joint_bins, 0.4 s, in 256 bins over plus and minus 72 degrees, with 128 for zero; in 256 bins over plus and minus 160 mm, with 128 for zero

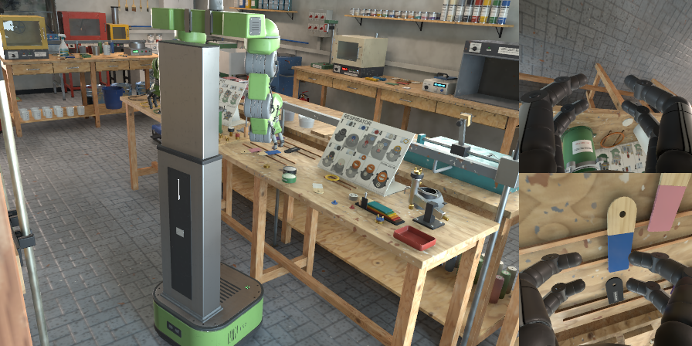R joints -28 -6 32 83 143 111 105, 492 22 889, 27 13 -95, 36 91 23, 50, tips 18 -33 133, 18 33 132, -18 33 132, -18 -34 133. L joints 72 -14 53 90 57 -144 -101, 215 610 1020, 10 29 -95, -8 95 29, 44, tips 18 30 146, 18 -30 146, -18 -30 147, -18 30 146. Torso joints 780. Base. Camera -1259 -1253 1574, 74 57 -37, 63 -78 5

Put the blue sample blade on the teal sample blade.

126 133 125 123 131 124 130 101 128 128 128 128 128 128 128 128 128 128 128 128 128 128 128 128 128 128 128 89 128 128 128 128 128 128 128 128 128 128 128 128 128 128 128 128
